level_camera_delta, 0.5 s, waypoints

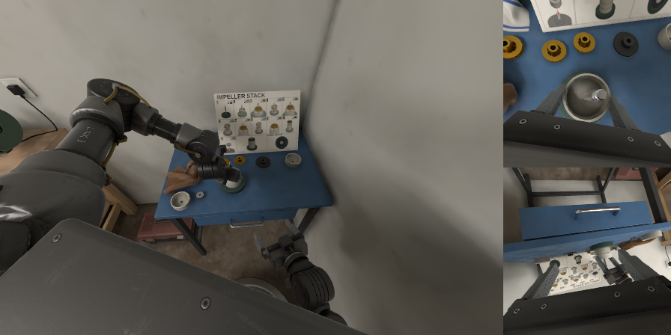R 73 587 210, -34 47 82, -92 0 -38, 110. L -86 590 451, 19 84 51, 94 0 -35, 76. Base. Head 18 50. Camera 1457, 0 77 64, 100 0 0

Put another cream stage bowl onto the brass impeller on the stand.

R500500499500499500500 L500502500500500500495 B500500500
